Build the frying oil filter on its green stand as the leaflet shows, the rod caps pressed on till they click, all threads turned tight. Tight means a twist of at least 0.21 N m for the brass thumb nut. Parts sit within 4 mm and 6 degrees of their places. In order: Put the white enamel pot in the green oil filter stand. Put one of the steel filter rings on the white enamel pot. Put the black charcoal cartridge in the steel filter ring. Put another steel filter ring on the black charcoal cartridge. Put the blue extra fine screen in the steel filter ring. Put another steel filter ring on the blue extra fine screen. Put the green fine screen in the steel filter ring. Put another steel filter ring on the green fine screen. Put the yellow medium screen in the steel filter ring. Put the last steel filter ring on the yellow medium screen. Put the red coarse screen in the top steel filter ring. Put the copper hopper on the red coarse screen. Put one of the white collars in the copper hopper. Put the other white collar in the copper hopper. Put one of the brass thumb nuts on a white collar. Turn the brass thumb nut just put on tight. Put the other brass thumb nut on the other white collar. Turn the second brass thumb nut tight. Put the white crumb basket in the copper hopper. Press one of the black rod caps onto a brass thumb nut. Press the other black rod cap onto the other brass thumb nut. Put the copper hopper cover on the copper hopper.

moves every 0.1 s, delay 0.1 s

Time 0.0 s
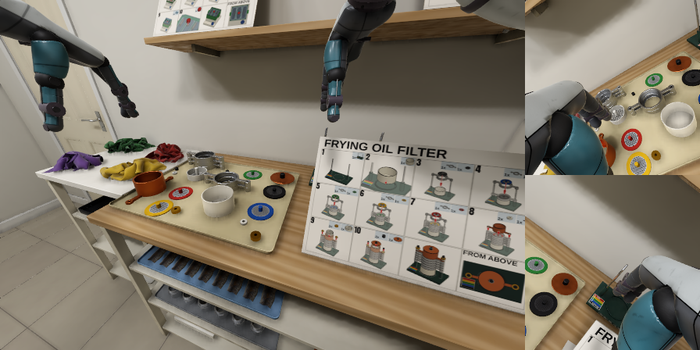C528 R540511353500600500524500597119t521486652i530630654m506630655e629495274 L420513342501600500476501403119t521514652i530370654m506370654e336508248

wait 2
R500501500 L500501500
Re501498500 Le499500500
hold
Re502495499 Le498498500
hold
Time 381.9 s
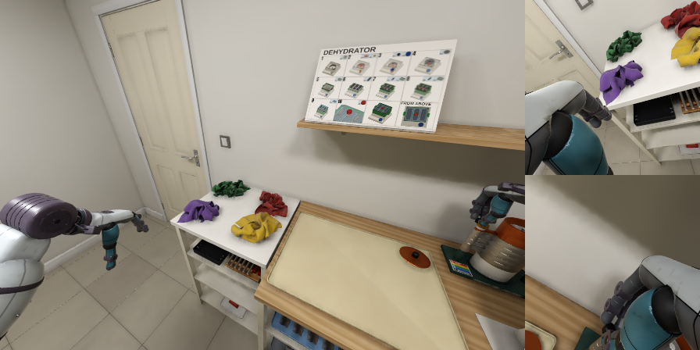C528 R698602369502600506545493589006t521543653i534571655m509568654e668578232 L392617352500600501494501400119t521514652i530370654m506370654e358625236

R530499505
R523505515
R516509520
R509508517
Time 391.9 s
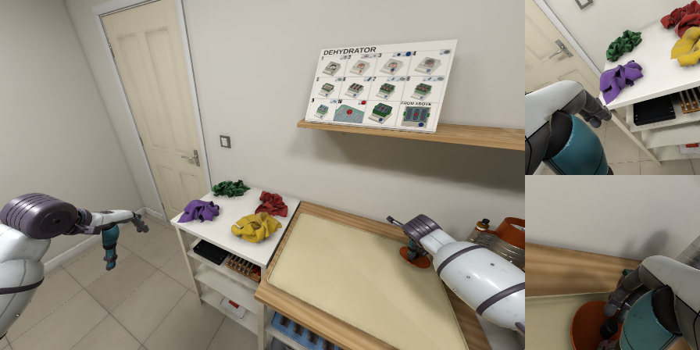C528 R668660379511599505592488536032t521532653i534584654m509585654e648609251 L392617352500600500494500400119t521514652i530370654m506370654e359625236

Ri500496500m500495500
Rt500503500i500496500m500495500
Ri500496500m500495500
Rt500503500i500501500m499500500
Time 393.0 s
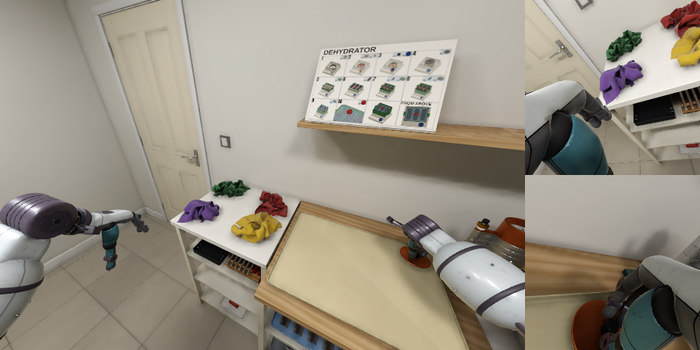C528 R668661379511599505592488536018t522542653i534581655m509579654e648609251 L392617352500600500494500400119t521514652i530370654m506370654e358625236

hold
Rt500503500
Rt500500499i500499500m500499500
Rt500504499i499497500m500497499
Rt501508497i499495499m499494498
Rt501509497
Rt501509497i500495498
hold
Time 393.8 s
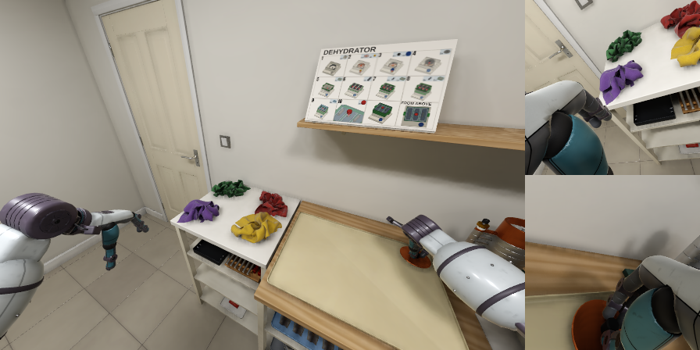C528 R668661379511599505592488536013t522545652i533580654m508577654e648609251 L392617352500600500494500400119t521514652i530370654m506370654e358625235

hold
R501488500
R502476499
R505460496
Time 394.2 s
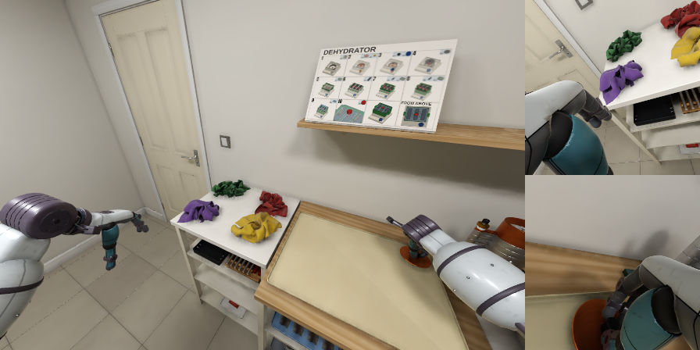C528 R668660379511599504592488536012t522545652i534579654m508577654e648608251 L392617352500600500494500400119t521514652i530370654m506370654e358625235

R508454490
R512449487500497500500e518477487
R515452485499492500500e521474480
R517454482499487500500e523472472
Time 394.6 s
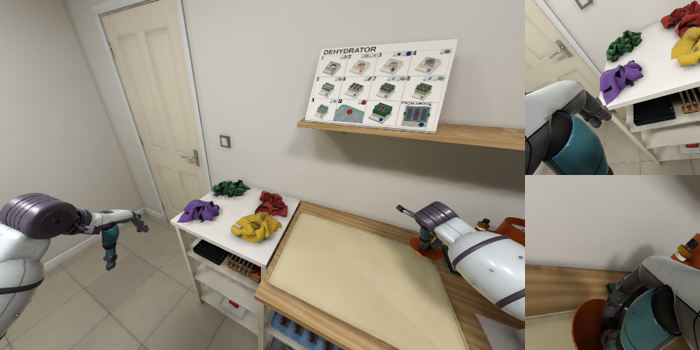C528 R671642376512599505592487537012t522546652i534579654m508577654e653602248 L392617352500600501494501400119t521514652i530370654m506370654e359625235

R519453481500484501500e523471467
R520451479500483501500e522469465
R521451478500484501500e520468465
R523451478500484501500
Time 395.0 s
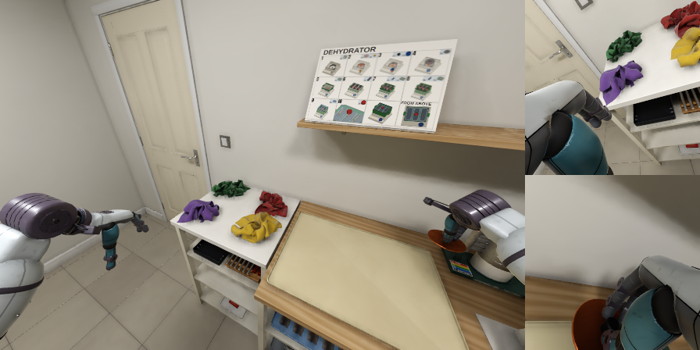C528 R678624369511599507582488555012t522546652i534579654m508577654e662591236 L392617352500600501494501400119t521514652i530370654m506370654e358625235

R527453479500484501500
R531456480500483501500
R535459480501483501500
R542465482501485501500
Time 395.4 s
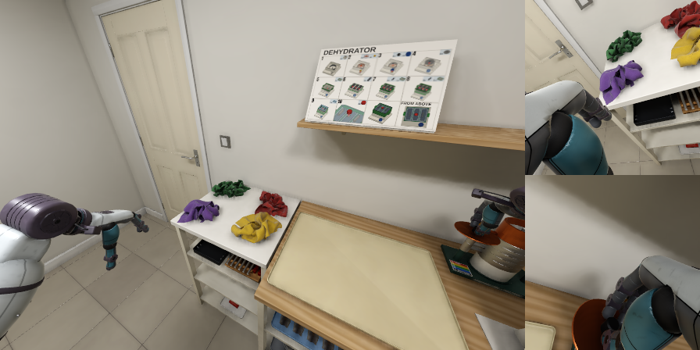C528 R688605361509599508568488572012t522546652i534579654m508577654e669578224 L392617352500600501494501400119t521514652i530370654m506370654e359625236

R548472485501487500500
R553484490500488500500
R555492494500489500500
R551500499500489501500
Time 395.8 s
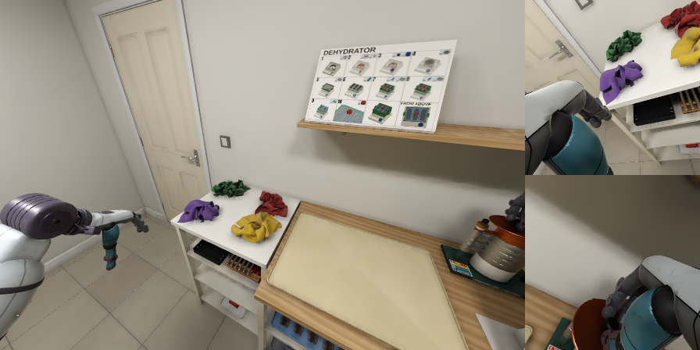C528 R706593355507599510553488584012t522546652i534579654m508577654e671571218 L392617352500600501494501400119t521514652i530370654m506370654e359625236

R544502503501490500500
R534505509
R525508515
R517510519500500499500e495504527
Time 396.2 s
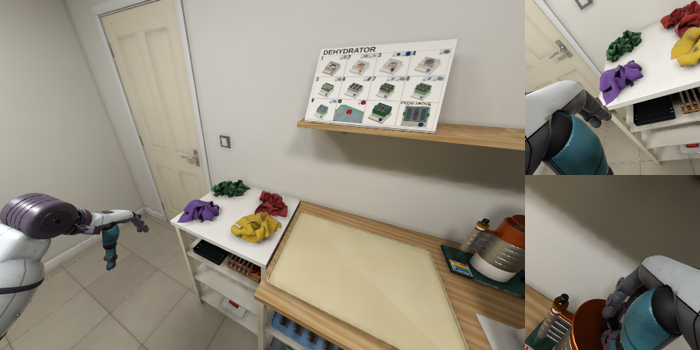C528 R725595357504599511541488590012t522546652i534579654m508577654e669573227 L392617352500600500494500400119t521514652i530370654m506370654e358625236

R512509519t500507498m501497499
R506506512
R502502505
hold
